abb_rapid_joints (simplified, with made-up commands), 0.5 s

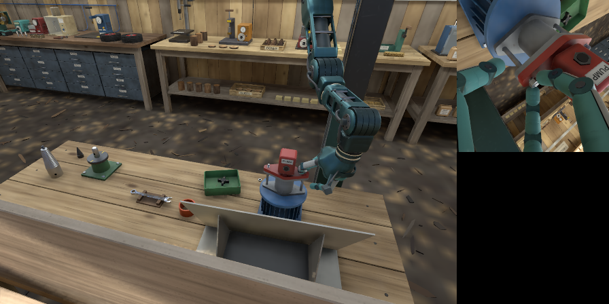R joints -111 40 51 -2 -94 145, -12 414 204, 58 -39 -72, 59 -40 70, 34, tips 0 -47 153, 12 7 152, -13 8 154. Torso joints 833. Base. Camera 3 1066 692, 29 -78 -56, -94 -34 -1
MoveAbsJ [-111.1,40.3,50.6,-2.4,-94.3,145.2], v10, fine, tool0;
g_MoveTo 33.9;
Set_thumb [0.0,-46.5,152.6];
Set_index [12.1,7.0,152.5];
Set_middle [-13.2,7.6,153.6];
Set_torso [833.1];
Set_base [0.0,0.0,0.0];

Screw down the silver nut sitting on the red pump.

MoveAbsJ [-113.3,35.8,61.4,-2.8,-100.1,134.9], v100, fine, tool0;
g_MoveTo 34.1;
Set_thumb [0.0,-46.7,153.2];
Set_index [12.5,7.0,152.5];
Set_middle [-14.3,7.8,153.2];
Set_base [0.1,0.0,0.0];
